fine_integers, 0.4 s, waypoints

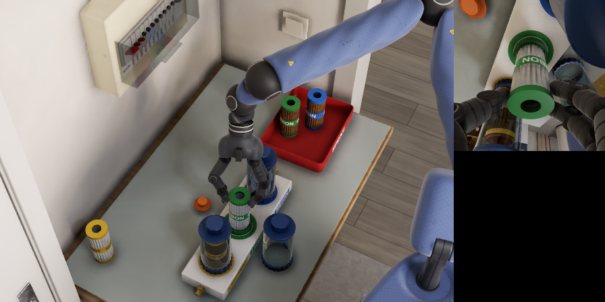R 576 72 1027, -34 26 -91, -62 -78 1, 45, tips 0 -34 176, 15 34 177, -15 33 178. Camera -287 648 2472, 54 -34 -77, -55 -84 -1
57590,7197,102687,-27768,9778,6210,4490,0,-3379,17600,1517,3400,17738,-1517,3323,17764

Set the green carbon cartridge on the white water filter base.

57469,7184,100986,-27784,9797,6199,2977,0,-378,16498,1517,900,17038,-1517,1011,17042
